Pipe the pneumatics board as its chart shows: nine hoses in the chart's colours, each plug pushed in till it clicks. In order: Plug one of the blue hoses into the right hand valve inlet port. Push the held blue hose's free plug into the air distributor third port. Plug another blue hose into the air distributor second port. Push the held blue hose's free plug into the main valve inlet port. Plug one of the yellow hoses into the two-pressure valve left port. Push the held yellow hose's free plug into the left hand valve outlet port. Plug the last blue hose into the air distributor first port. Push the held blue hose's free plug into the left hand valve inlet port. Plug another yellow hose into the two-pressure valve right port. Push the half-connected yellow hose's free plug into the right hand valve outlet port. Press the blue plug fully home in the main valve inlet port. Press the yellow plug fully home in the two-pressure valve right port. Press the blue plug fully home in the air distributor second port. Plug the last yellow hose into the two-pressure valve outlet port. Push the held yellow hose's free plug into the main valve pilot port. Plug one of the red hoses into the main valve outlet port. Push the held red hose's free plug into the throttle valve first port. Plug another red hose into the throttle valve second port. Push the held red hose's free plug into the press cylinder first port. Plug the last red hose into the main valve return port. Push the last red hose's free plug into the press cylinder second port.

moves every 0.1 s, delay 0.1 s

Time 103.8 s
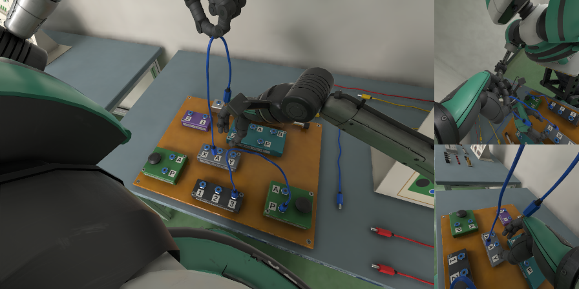C556 R499593320471595487460500591031t515524624i523570625m506570626r490540566l479539560e590559250 L498535320522594473440535572000t518462607i520449608m507456567r490458560l479459554e409539324 E535552

hold
hold
hold
hold
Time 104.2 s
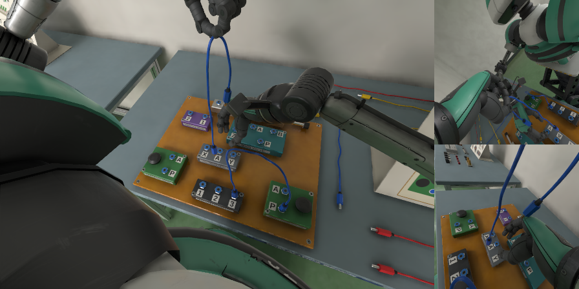C556 R499593320471595487460500591031t515524624i523570625m506570626r490540566l479539560e590559250 L498535320522594473440535572000t518462607i520449608m507456567r490458560l479459554e409539324 E535552

hold
hold
R499500499
R494505497499500499500e497498503
R489510495499499498500
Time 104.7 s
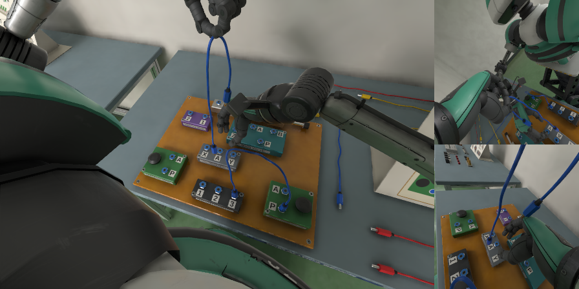C556 R499593320471595487460500591031t515524624i523570625m506570626r490540566l479539560e590559250 L498535320522594473440535572000t518462607i520449608m507456567r490458560l479459554e409539324 E535552

R485512494499498498500
R482512493 L500500500
R485509494
R490505495
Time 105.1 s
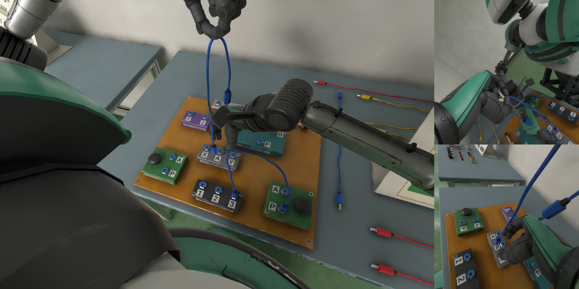C556 R493598317473595485458503591031t515524624i523570625m506570626r490540566l479539560e587560253 L498535321522594473440535572000t518462607i520449608m507456567r490458560l479459554e409539324 E535552

R495502497499500500500
hold
R500500500
hold
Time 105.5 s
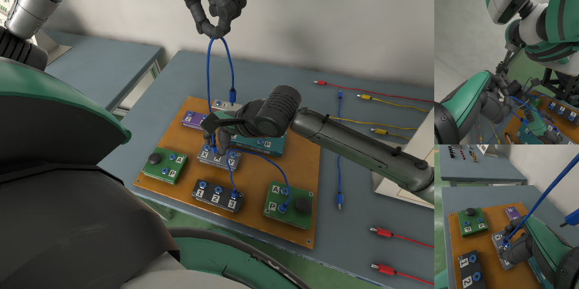C556 R490600316473595484458503591031t515524624i523570625m506570626r490540566l479539560e585561254 L498535321522594473440535572000t518462607i520449608m507456567r490458560l479459554e409539324 E535552

hold
hold
hold
hold
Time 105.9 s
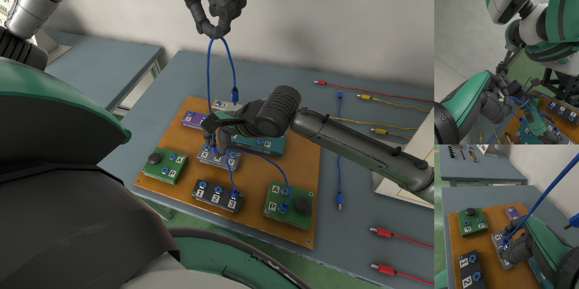C556 R490600316473595484458503591031t515524624i523570625m506570626r490540566l479539560e585561253 L498535321522594473440535572000t518462607i520449608m507456567r490458560l479459554e409539324 E535552

hold
hold
Rm500499500
R500500502t500505500i500495500m500494500
